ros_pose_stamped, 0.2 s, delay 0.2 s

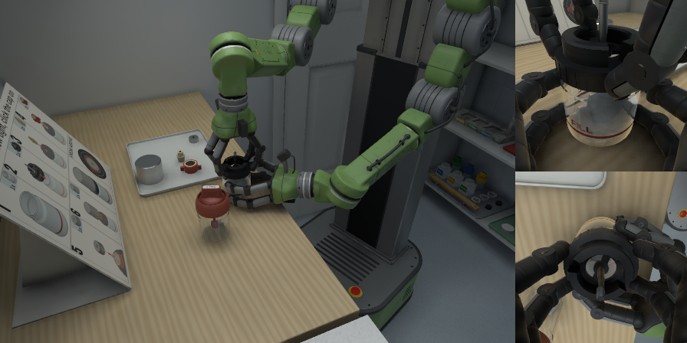R 513 -38 76, 1 -1 -100, -97 26 -1, 52, tips 19 -34 146, 18 34 146, -18 33 146, -18 -33 146. L 511 -38 30, 51 -85 -14, -86 -52 0, 57, tips 18 36 146, 18 -37 146, -18 -38 146, -18 37 146. Base. Camera 962 533 571, -55 -61 -58, -74 68 -1
right_pose: {position: {x: 0.5129, y: -0.0385, z: 0.0763}, orientation: {x: 0.608, y: -0.794, z: 0.006, w: 0.001}}
right_gripper: {position: 0.0517}
right_thumb: {thumb_x: 0.0192, thumb_y: -0.0337, thumb_z: 0.1458}
right_index: {index_x: 0.0184, index_y: 0.0340, index_z: 0.1458}
right_middle: {middle_x: -0.0184, middle_y: 0.0331, middle_z: 0.1458}
right_ring: {ring_x: -0.0184, ring_y: -0.0332, ring_z: 0.1459}
left_pose: {position: {x: 0.5115, y: -0.0375, z: 0.0305}, orientation: {x: 0.658, y: -0.371, z: 0.572, w: 0.321}}
left_gripper: {position: 0.0573}
left_thumb: {thumb_x: 0.0182, thumb_y: 0.0362, thumb_z: 0.1459}
left_index: {index_x: 0.0184, index_y: -0.0371, index_z: 0.1462}
left_middle: {middle_x: -0.0184, middle_y: -0.0376, middle_z: 0.1461}
left_ring: {ring_x: -0.0184, ring_y: 0.0368, ring_z: 0.1460}
base: {forward: 0.0000, left: 0.0000, turn_left: 0.000}

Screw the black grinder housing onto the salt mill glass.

right_pose: {position: {x: 0.5128, y: -0.0401, z: 0.0764}, orientation: {x: 0.218, y: -0.976, z: 0.005, w: 0.003}}
right_gripper: {position: 0.0370}
right_thumb: {thumb_x: 0.0184, thumb_y: -0.0043, thumb_z: 0.1362}
right_index: {index_x: 0.0184, index_y: -0.0069, index_z: 0.1301}
right_middle: {middle_x: -0.0184, middle_y: -0.0066, middle_z: 0.1303}
right_ring: {ring_x: -0.0184, ring_y: 0.0076, ring_z: 0.1294}
left_pose: {position: {x: 0.5114, y: -0.0365, z: 0.0298}, orientation: {x: 0.672, y: -0.342, z: 0.586, w: 0.297}}
left_gripper: {position: 0.0425}
left_thumb: {thumb_x: 0.0182, thumb_y: 0.0034, thumb_z: 0.1351}
left_index: {index_x: 0.0184, index_y: 0.0076, index_z: 0.1289}
left_middle: {middle_x: -0.0184, middle_y: 0.0084, middle_z: 0.1285}
left_ring: {ring_x: -0.0184, ring_y: -0.0086, ring_z: 0.1282}
base: {forward: 0.0000, left: 0.0001, turn_left: 0.000}
